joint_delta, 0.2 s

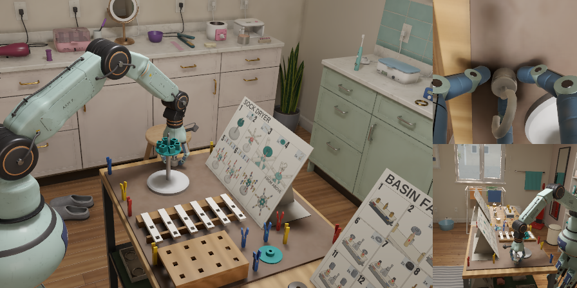R joints -23 52 78 -2 46 137, 555 243 30, 1 1 -100, -39 -92 -1, 36, tips 0 -28 146, 22 12 147, -22 13 147. Torso joints 320. Base. Camera 5 -1126 910, 41 78 -48, 90 -44 6

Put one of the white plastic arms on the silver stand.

R500500500500500500504t500500500i502502500m498501500 B500500500
